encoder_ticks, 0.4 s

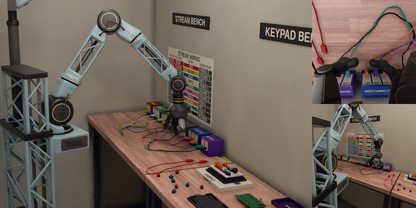R joints 5 29 -26 110 19 44 -113, 616 -257 87, 1 1 -100, 31 95 1, 27, tips 0 -26 158, 30 125 157, 0 24 160, -30 125 157. Torso joints 469. Base. Camera -899 -2158 818, 57 79 -23, 81 -58 1
2103,2382,1755,3302,2266,2550,759,27,0,-26,158,30,125,157,0,24,160,-30,125,157,469,0,0,2048

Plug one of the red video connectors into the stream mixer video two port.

2217,2400,1760,3275,2261,2560,667,27,0,-26,158,30,125,157,0,24,160,-30,126,156,469,0,0,2048
